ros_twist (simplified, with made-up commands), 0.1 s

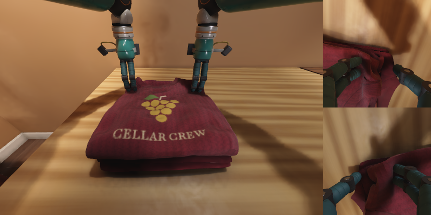R 571 -128 68, -4 0 -100, -99 15 4, 54, tips 0 -36 145, 12 35 147, -12 35 146. L 578 114 67, -4 -1 -100, 99 14 -4, 54, tips 0 36 145, 12 -34 146, -12 -35 147. Base. Head 0 38. Camera 194 0 249, 79 0 -62, 0 -100 0

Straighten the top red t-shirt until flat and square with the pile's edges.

right_twist: {linear: {x: 0.014, y: -0.005, z: -0.002}, angular: {x: 0.00, y: 0.00, z: 0.00}}
right_gripper: {position: 0.056}
right_thumb: {thumb_x: 0.000, thumb_y: 0.000, thumb_z: 0.000}
right_index: {index_x: 0.000, index_y: 0.000, index_z: 0.000}
right_middle: {middle_x: 0.000, middle_y: 0.000, middle_z: 0.000}
left_twist: {linear: {x: 0.013, y: 0.000, z: 0.002}, angular: {x: 0.00, y: 0.00, z: 0.00}}
left_gripper: {position: 0.058}
left_thumb: {thumb_x: 0.000, thumb_y: 0.000, thumb_z: 0.000}
left_index: {index_x: 0.000, index_y: 0.000, index_z: 0.000}
left_middle: {middle_x: 0.000, middle_y: 0.000, middle_z: 0.000}
cmd_vel: {linear: {x: 0.000, y: 0.000}, angular: {z: 0.00}}
head: {pan: 0.00, tilt: 0.00}
